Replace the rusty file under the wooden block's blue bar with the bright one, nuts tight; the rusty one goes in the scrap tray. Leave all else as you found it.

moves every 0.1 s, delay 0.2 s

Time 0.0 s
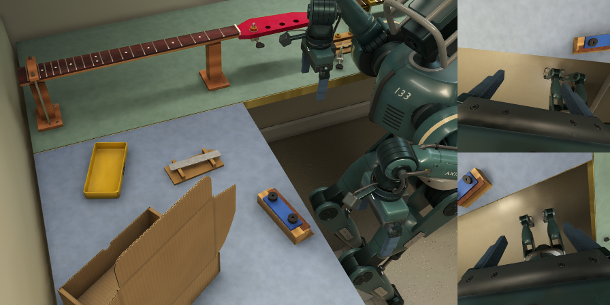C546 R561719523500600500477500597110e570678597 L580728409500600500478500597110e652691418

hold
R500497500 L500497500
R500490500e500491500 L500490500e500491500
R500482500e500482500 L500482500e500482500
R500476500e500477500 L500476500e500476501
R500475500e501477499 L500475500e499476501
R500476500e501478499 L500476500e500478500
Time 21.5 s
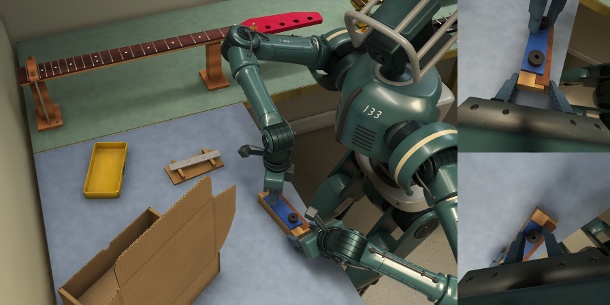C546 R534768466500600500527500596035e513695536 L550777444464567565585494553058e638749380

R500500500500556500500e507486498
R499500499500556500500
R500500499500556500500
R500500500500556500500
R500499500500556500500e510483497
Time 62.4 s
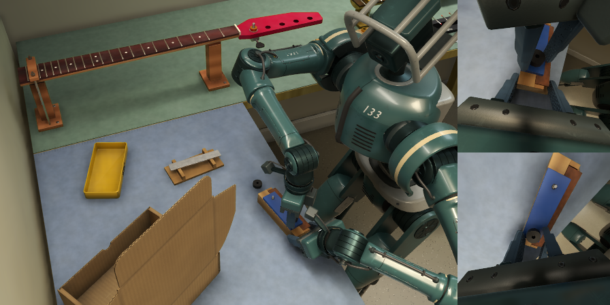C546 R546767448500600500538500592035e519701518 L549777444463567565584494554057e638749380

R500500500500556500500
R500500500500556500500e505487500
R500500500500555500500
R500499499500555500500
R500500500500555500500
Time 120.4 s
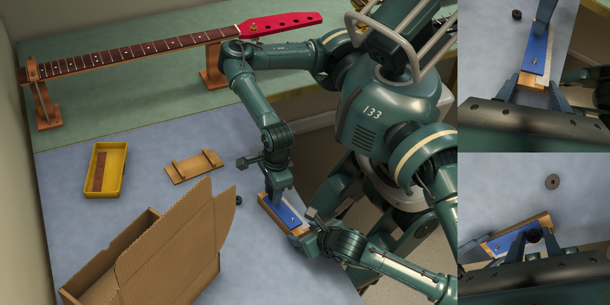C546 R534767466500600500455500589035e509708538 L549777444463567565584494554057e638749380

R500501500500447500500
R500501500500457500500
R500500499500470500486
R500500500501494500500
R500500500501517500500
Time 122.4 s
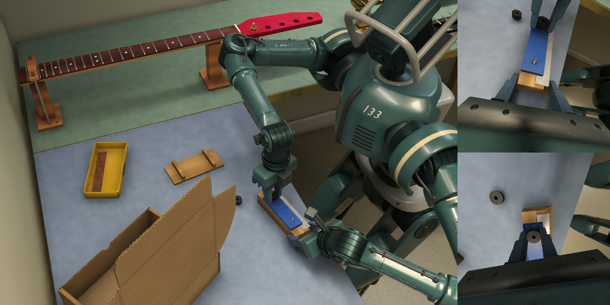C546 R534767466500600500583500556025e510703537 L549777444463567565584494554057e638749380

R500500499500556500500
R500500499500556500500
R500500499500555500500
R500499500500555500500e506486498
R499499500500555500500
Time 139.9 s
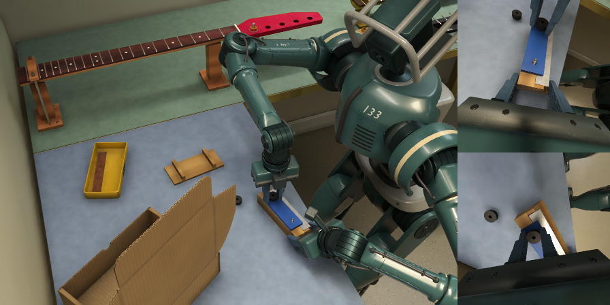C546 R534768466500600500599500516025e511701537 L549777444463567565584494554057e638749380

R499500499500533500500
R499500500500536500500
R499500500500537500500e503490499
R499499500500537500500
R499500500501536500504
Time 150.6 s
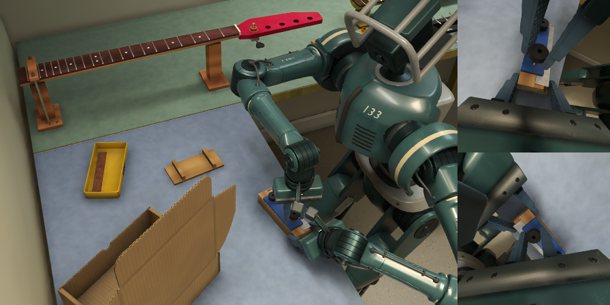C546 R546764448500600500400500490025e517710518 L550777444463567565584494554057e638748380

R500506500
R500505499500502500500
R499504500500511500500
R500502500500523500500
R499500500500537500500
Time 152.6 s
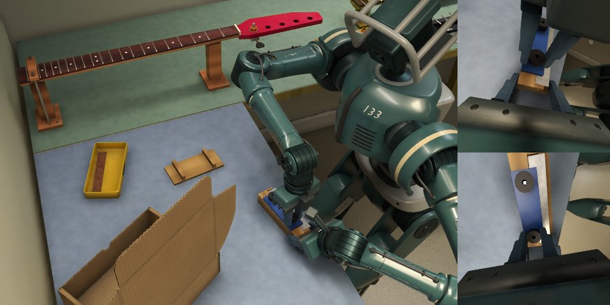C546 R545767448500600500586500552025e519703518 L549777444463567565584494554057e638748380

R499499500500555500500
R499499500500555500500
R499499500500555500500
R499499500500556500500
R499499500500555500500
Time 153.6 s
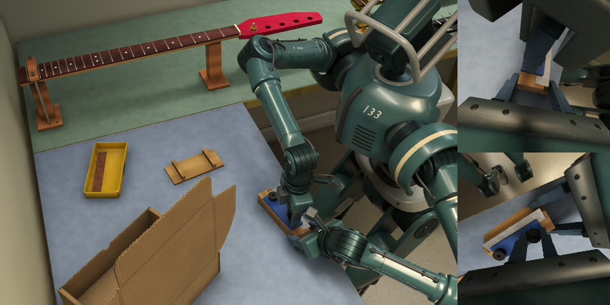C546 R545768448500600500512500401025e524691517 L549777444463567565584494554057e638749380

R499498500500544500500
R499498500501532500500
R499498500501517500500
R499498500500507500500
hold
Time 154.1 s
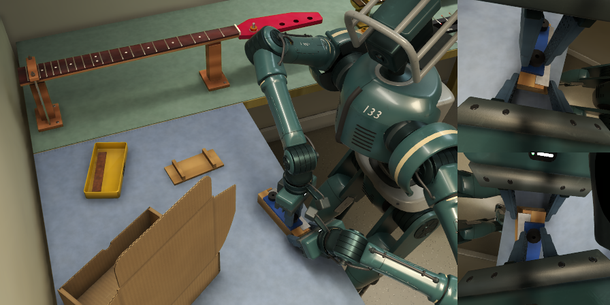C546 R545768448500600500434500425025e528685516 L549777444463567565584494554057e638749380

hold
R499499500500488500510
R499499500500475500500
R500499500500462500500
R501500500500452500500
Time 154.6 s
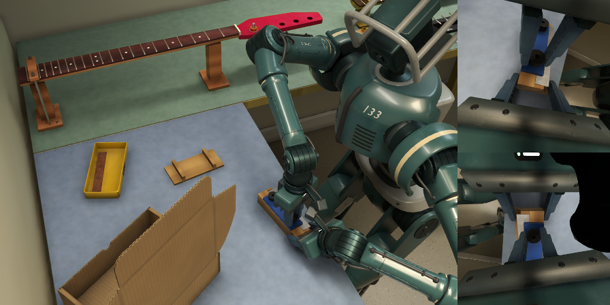C546 R545768448500600500434500425026e528684516 L549777444463567565584494554057e638748380

R501501500500446500500
R500501500500446501500
R500500500500446501500
R500500500500446500500
R500500500500446500500
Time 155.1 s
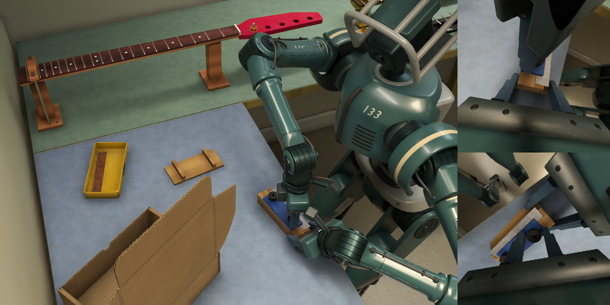C546 R545767448500600500511500401035e524691517 L549777444463567565584494554057e638748380

R500501500500446500500
R500501499500446500500
R500500500500446500500
R500500500500446500500
R500500500500446500500
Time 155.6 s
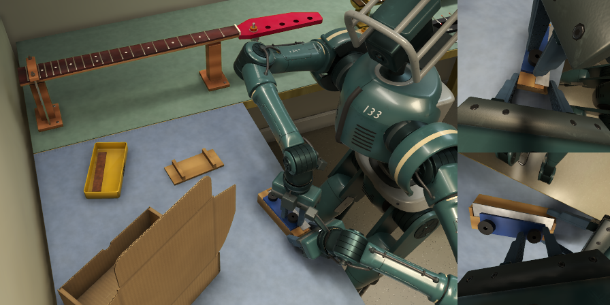C546 R545767448500600500589500454035e520697518 L549777444463567565584494554057e638748380

R500500499500446500500
R500500500500446500500
R500501500500445500500
R500501500500445500500
R500500499500446500500e499504500
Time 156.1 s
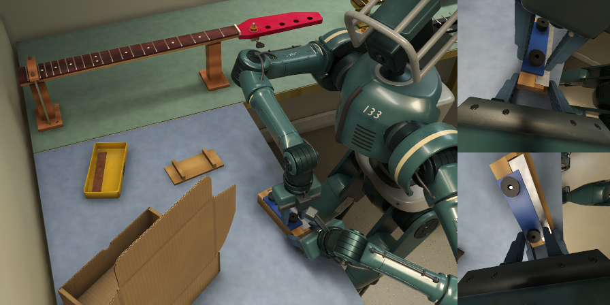C546 R545767448500600500588500548035e519703518 L549777444463567565584494554057e638748380

R500500500500446500500
R500500500500446500500
R500501500500446500500
R500500500500446500500
R500500500500445500500
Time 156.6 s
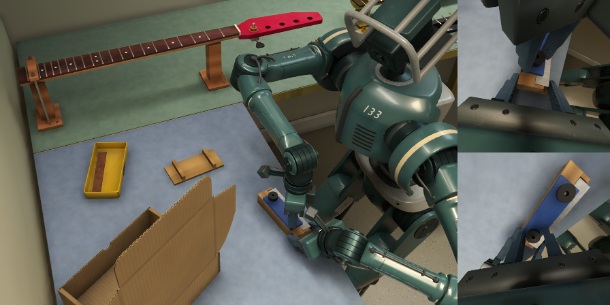C546 R545767448500600500509500600035e518706518 L549777444463567565584494554057e638748380

R500500500500445500500
R500501500500446500500
R500501500500446500500
R500500499500448500500
R500500499500456500500
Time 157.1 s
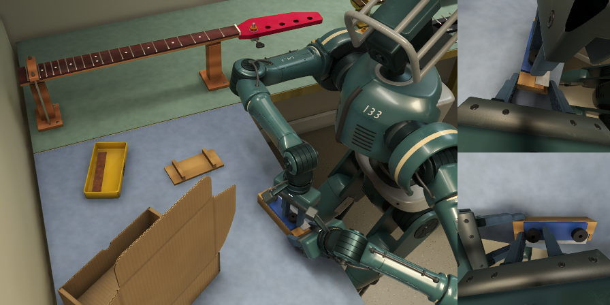C546 R545767448500600500422500562035e517710518 L549777444463567565584494554057e639748380

R500500500500470500486
R500500500500494500500
R500500500500517500500
R500500500500537500500
R500500500501549500500
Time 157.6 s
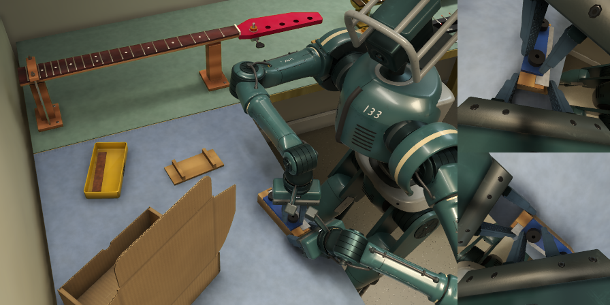C546 R545767448500600500400500506026e517712518 L549777444463567565584494554057e639748380

R499500500501555500500
R499500500500555500500e501491501
R499500500500556500500
R499500500500556500500
R499500500500556500500
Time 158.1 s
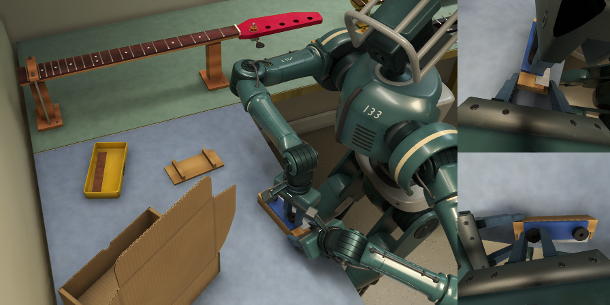C546 R545767448500600500438500578025e517709518 L549777444463567565584494554057e638748380

R499500500500556500500
R499500500501556500500
R499500500501556500500
R499500501500556500500
R499500501500556500500
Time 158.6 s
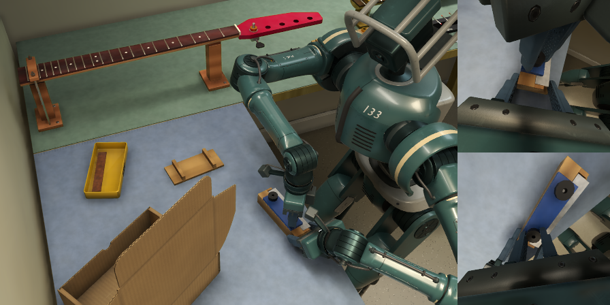C546 R546767448501600500533500594025e518706518 L549777444463567565584494554057e638748380

R499500501501555500500e504488499
R499500501501556500500
R499500501501556500500
R499500501501556500500
R500500501501556500500
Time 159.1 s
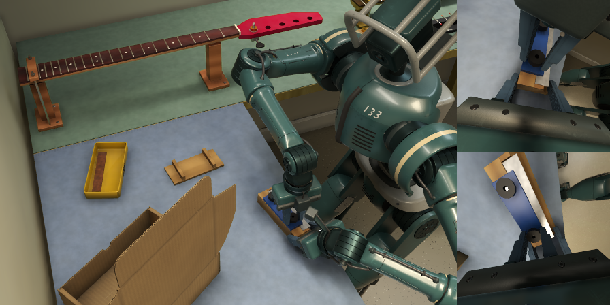C546 R545767448500600499598500522025e519701518 L549777444463567565584494554057e638749380

R500499501501556500500
R500499501500555500500
R500499501500556500500
R500499500500556499500
R500499500500555499500
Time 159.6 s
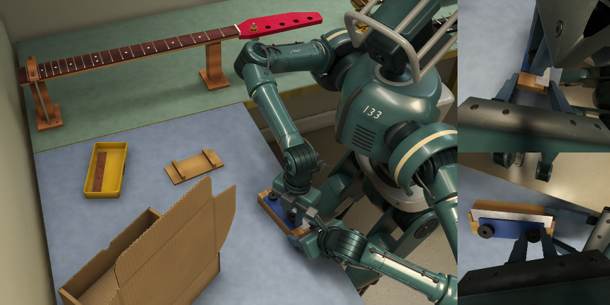C546 R545768448500600500571500429025e521696518 L549777444463567565584494554057e638749380

R500499500500555500500
R500499500500555500500e510484497
R500499500501556500500
R500499500501554500500
R500499499500545500500
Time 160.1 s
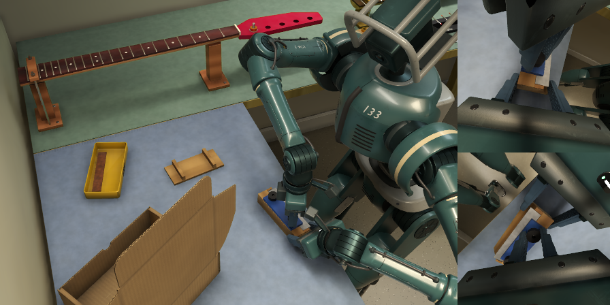C546 R545768448500600499478499402025e525689517 L549777444463567565584494554057e638748380

R500499499500532500500
R500499499500517500500
hold
R500499499500501500500
hold
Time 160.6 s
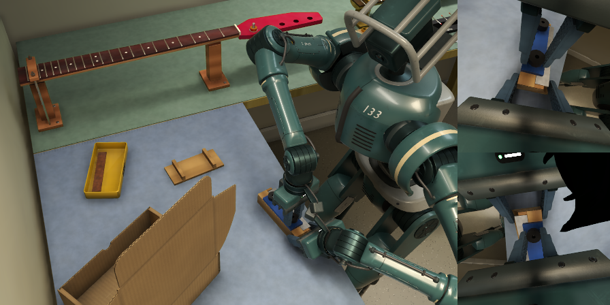C546 R545768448500600500421500439025e529684516 L549777444463567565584494554057e639748380

R500499499500498500510
R500499499500489500500
R500499500500477500500
R500501501500462500500
R499501501500451500500
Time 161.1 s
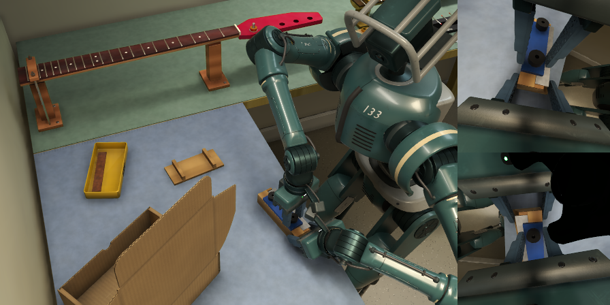C546 R545767448500600500427500431035e529684516 L549777444463567565584494554057e639748380

R500501500500446500500
R500500500500445500500
R500500500500445500500
R500500500500444500500
R500501500500444500500
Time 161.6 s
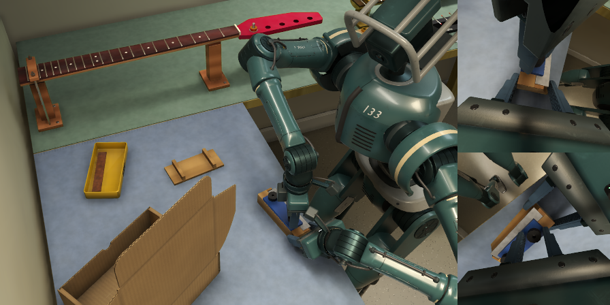C546 R545767448500600500509500400035e524691517 L549777444463567565584494554057e639748380

R500501500500445500500
R500501500500445500500
R499500500500445500500
R500500500500445500500
R500500499500444500500
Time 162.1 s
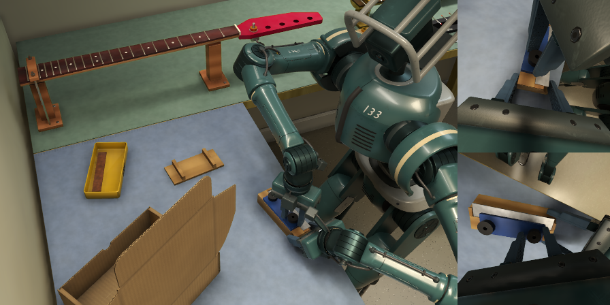C546 R545767448500600500589500454035e520698518 L549777444463567565584494554057e639748380

R500500500500444500500
R500501500499445500500
R500501500499445500500
R500500500500445500500
R500500499500444500500e500504498
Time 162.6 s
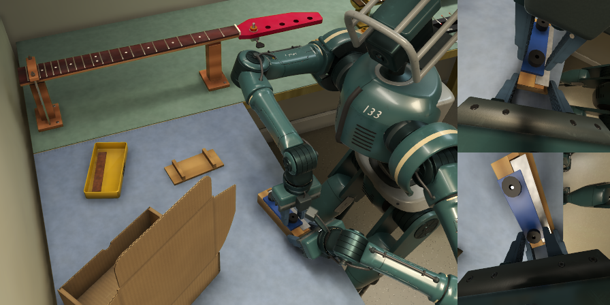C546 R545768448500600500587500550035e518703518 L549777444463567565584494554057e639748380

R500501500500444500500
R500500500500444500500
R500500500500445500500
R500500499500445500500
R500501500500444500500
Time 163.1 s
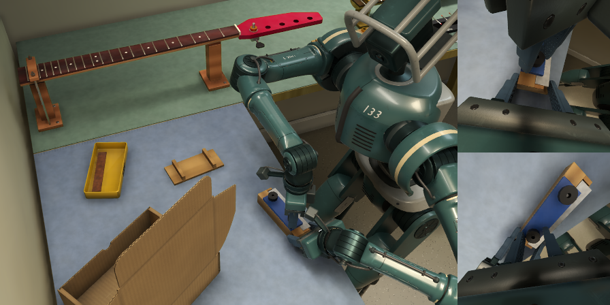C546 R545767448500600500504500600035e517706518 L549777444463567565584494554057e639748380

R500500500500444500500
R500500500500445500500
R500500500500445500500
R500501500500446500500
R500500500500456500500
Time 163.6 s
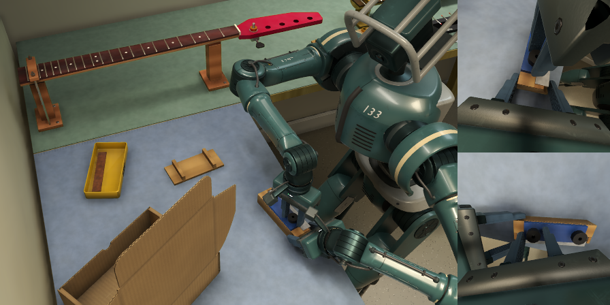C546 R545767448500600500418500557035e517710518 L549777444463567565584494554057e639748380

R500500500500469500486
R500500499500493500500
R500500499500517500500
R500500500500537500500
R500500500500549500500
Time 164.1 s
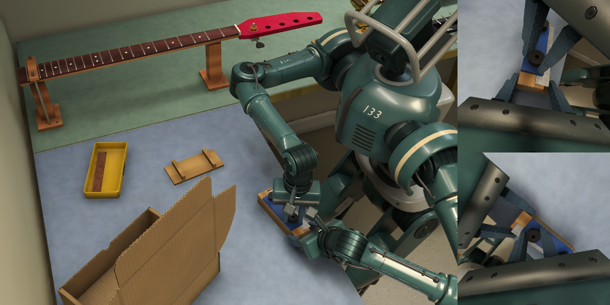C546 R545767448500600500400500507026e517712518 L549777444463567565584494554057e639748380

R499500500500555500500
R499500500500556500500e501493500
R499500500501556500500
R499500500501556500500
R499500500500556500500
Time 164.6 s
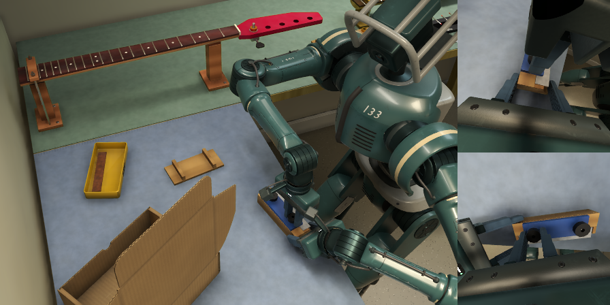C546 R546767448500600500447501585025e517710518 L549777444463567565584494554057e638748380

R499500500500556501500
R499500500501556500500
R499500501501555500500e502490501
R499500501501556500500
R499500501501556500500
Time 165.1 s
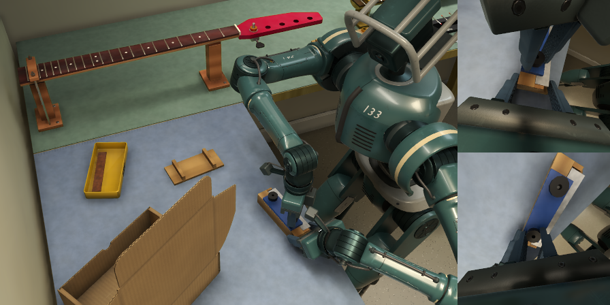C546 R546768448501600500543500590025e518707518 L549777444463567565584494554057e638748380

R499500501501556500500
R499500501501556500500
R499500501501556500500
R499500501501556500500
R500500501501556500500
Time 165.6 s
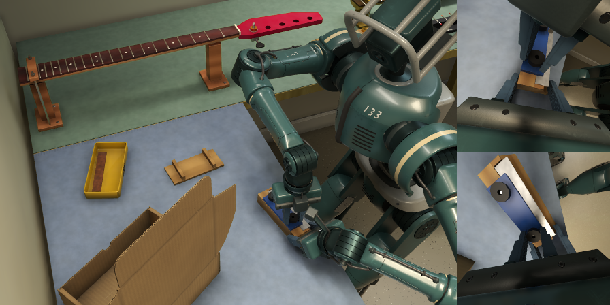C546 R545768448500600499599500511025e519702518 L549777444463567565584494554057e638749380

R500500501501556500500e505486500
R500500501500556500500
R500500501500555500500
R500500501500555499500
R500500501500556499500
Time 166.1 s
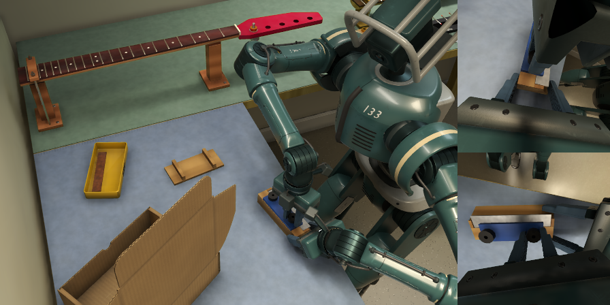C546 R545768448500600500562500422025e521696518 L549777444463567565584494554057e638748380

R500499500500555500500
R500499500501556500500
R500499500500556499500
R500499500500554500500
R500499499500544500500
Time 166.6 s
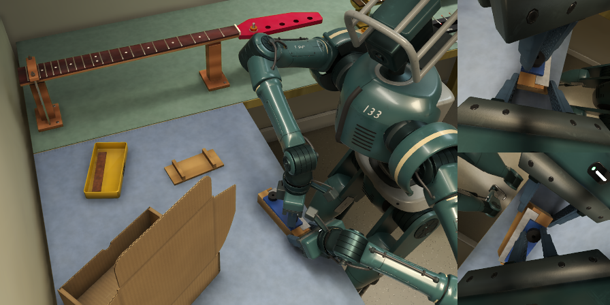C546 R545768448500600500468500405025e524690517 L549777444463567565584494554057e639748380

R500499499500532500500
R500499499500518500500
hold
hold
hold
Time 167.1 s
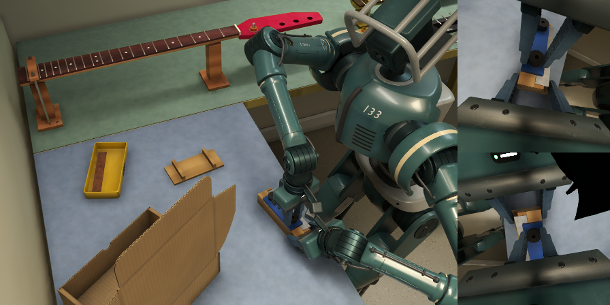C546 R545768448500600500420500440025e528685516 L549777444463567565584494554057e639748380

R500499499500489500510
R500499499500476500500
R500500500500461500500
R500501500500450500500
R500501501500445500500
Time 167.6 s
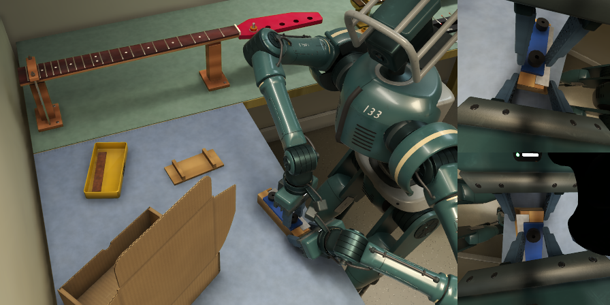C546 R545768448500600500435500424035e527686516 L549777444463567565584494554057e639748380

R500500500500445500500
R500500500500444500500
R500501500500444500500
R500501500500444500500
R500500500500444501500
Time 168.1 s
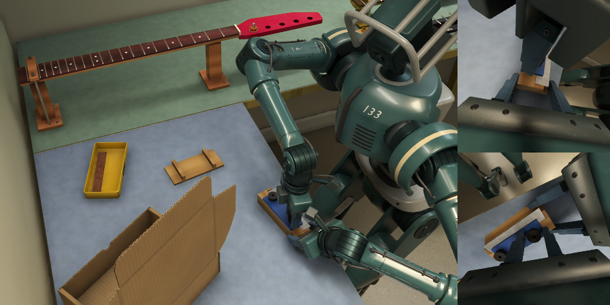C546 R545767448501600500529500404035e522693518 L549777444463567565584494554057e639748380

R499500500500445501500
R500500499500445500500
R500501500500444500500
R500500500500444500500
R500501500500444500500e498507500
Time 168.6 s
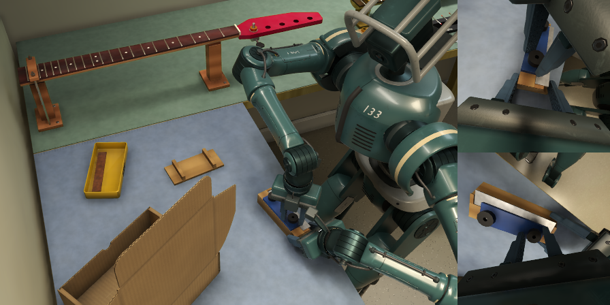C546 R545768448500600500596500473035e520700518 L549777444463567565584494554057e639748380

R500500499500444500500
R500500500500445500500
R500500500500445500500
R500501500500444500500
R500501500500444500500
